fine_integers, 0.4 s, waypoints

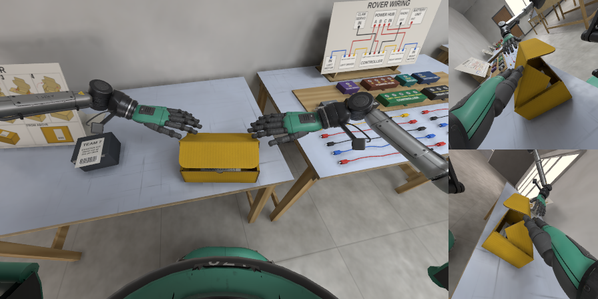R 450 -160 908, 7 33 -94, 0 94 33, 29, tips 55 104 74, 27 143 97, 4 153 102, -17 144 98, -40 123 85. L 470 186 901, 0 -27 -96, -4 96 -27, 28, tips 56 -104 74, 27 -140 100, 5 -153 102, -17 -145 97, -40 -123 85. Base. Head 1 48. Camera 115 3 1326, 60 2 -80, 2 -100 0
45012,-16005,90804,118,30324,5142,2929,5536,10394,7419,2676,14323,9685,447,15323,10210,-1750,14431,9773,-3981,12333,8467,47033,18615,90132,597,-31053,4321,2789,5581,-10373,7441,2721,-14037,10001,474,-15287,10179,-1746,-14461,9746,-3955,-12282,8489,0,0,0,235,8453

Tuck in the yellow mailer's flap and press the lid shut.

44028,-12543,95653,4255,30858,5285,2950,5497,10414,7442,2660,14368,9638,445,15237,10274,-1750,14426,9777,-3979,12286,8520,47965,15543,92062,3364,-26805,2289,2880,5541,-10369,7436,2671,-14298,9691,474,-15288,10175,-1768,-14484,9770,-3957,-12257,8557,-19,-9,2,235,8453
